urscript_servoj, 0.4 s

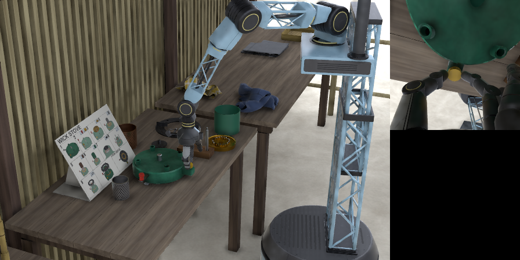R joints -44 75 -19 88 46 26 89, 646 350 82, -1 0 -100, -5 -100 0, 28, tips 0 -28 176, 30 117 164, 0 24 178, -30 117 163. Torso joints 813. Base. Camera 247 2767 1420, 14 -89 -43, -99 -15 0
servoj([-0.7753, 1.3075, -0.3264, 1.5312, 0.7994, 0.4505, 1.5602])
rq_move(208)
set_thumb([0.000, -0.028, 0.176])
set_index([0.030, 0.117, 0.164])
set_middle([0.000, 0.024, 0.178])
set_ring([-0.030, 0.117, 0.163])
set_torso([0.813])
set_base([0.000, 0.000, 0.0000])

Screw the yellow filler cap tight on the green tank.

servoj([-0.7905, 1.3134, -0.3494, 1.5312, 0.8444, 0.4639, 1.6642])
rq_move(233)
set_thumb([0.000, -0.017, 0.172])
set_index([0.030, 0.104, 0.172])
set_middle([0.000, 0.011, 0.173])
set_ring([-0.030, 0.104, 0.172])
